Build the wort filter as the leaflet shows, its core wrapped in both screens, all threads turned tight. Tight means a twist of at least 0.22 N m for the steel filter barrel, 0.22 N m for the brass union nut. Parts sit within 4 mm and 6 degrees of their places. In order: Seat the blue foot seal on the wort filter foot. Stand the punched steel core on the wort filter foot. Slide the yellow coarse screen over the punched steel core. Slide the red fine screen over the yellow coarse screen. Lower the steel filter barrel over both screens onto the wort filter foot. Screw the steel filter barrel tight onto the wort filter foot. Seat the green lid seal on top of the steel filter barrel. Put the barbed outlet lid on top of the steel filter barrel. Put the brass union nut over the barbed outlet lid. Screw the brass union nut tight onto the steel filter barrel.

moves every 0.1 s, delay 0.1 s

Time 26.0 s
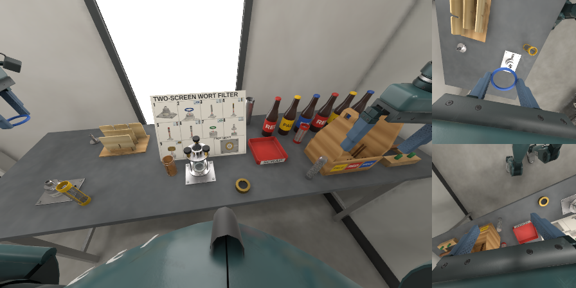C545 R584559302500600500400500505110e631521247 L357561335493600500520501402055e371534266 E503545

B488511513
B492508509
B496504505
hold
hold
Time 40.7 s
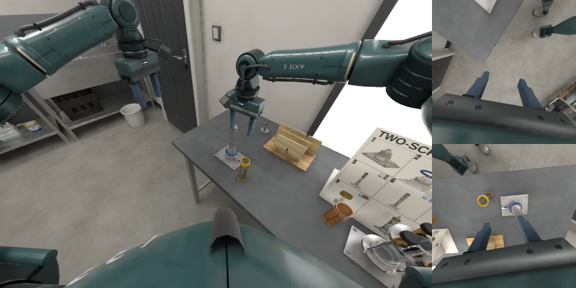C545 R523588349500600501420500560060e578518303 L446559360501600501461501408063e403527303 E503545

R511531464
R508529476e512504496
R504524489e503505500
R501513497e501505501
R500505499
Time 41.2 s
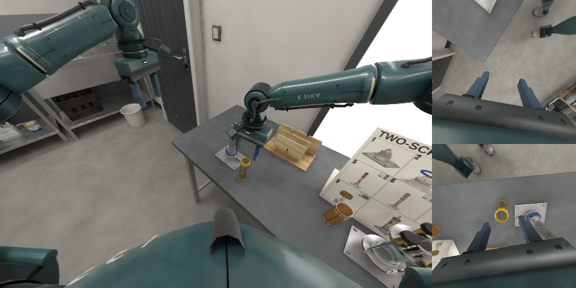C545 R527602335500600500420500560060e588521300 L446559360501600501461501408063e403527303 E503545

hold
hold
R501510498
R502521496500500499488
R502528497
R500529499
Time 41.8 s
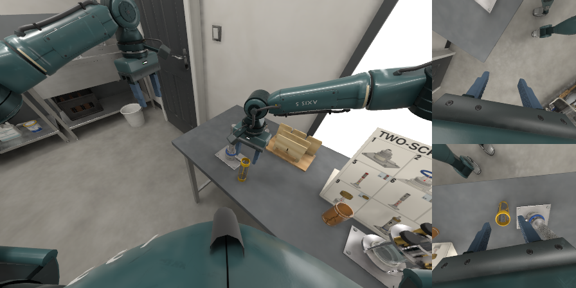C545 R527607335500600500420500560054e588523301 L446559360501600501461501408063e403527303 E503545

R500523500
R500515500500500500482
R500507500
hold
hold
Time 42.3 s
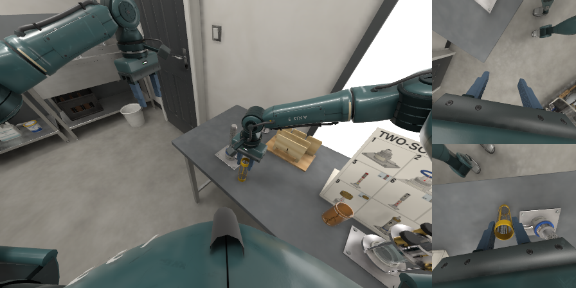C545 R527617334501600500420501560034e587529302 L446559360501600501461501408063e403527303 E503545

R500498500
R500489500
R500478501
R499465503
R498455506e501476494
R496451510
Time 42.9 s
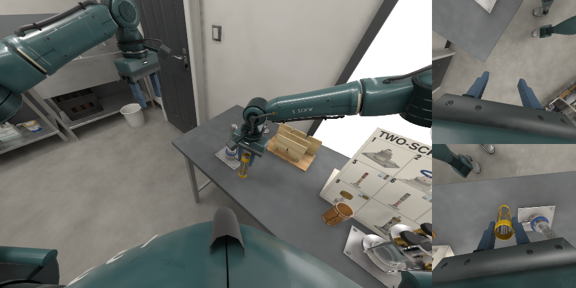C545 R527608335501600500420501560034e588525301 L446559360501600501461501408063e403527303 E503545

R495452514
R494455519500500500500
R493456523
R491458526
R491459528
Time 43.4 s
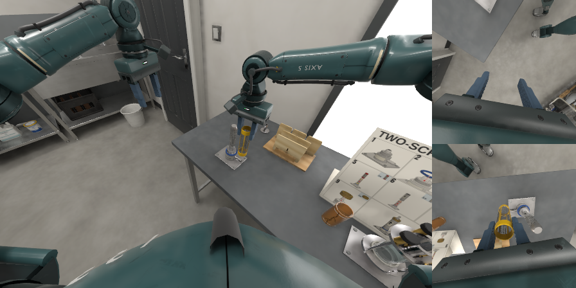C545 R524581345501600500420501561034e581514300 L446559360500600501461501408063e403527303 E503545

R491460529
R491462530
R490471531
R490484530
R494502520
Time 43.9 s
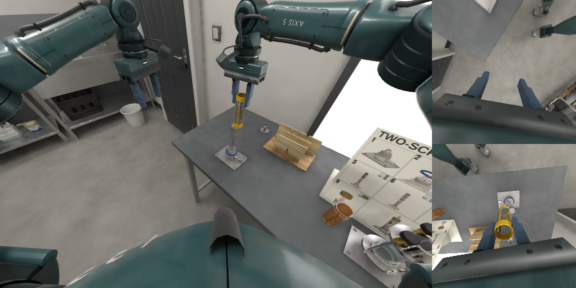C545 R519562362501600500420501560034e563512304 L446559360500600501461501408063e403527303 E503545

R498515509
R501513503
R501505500
hold
R500500500
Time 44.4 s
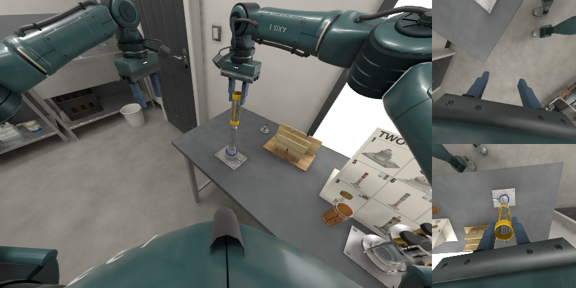C545 R518565366501600500420501560034e561515305 L446559360501600501461501408063e403527303 E503545

hold
hold
hold
R500501500
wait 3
R500505500
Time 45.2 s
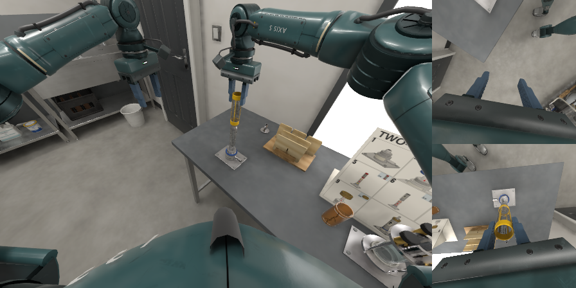C545 R518566366501600500420501561034e561515305 L446559360501600501461501408063e403527303 E503545

R499512500
R500518501e501504501
R500522500
R500527500
R500532500
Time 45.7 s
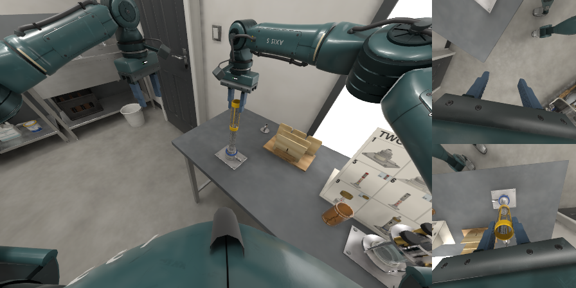C545 R518574366501600500420501561034e562517305 L446559360501600501461501408063e403527303 E503545

R500534501
R500534500
R500534500
R500533500
R500529500
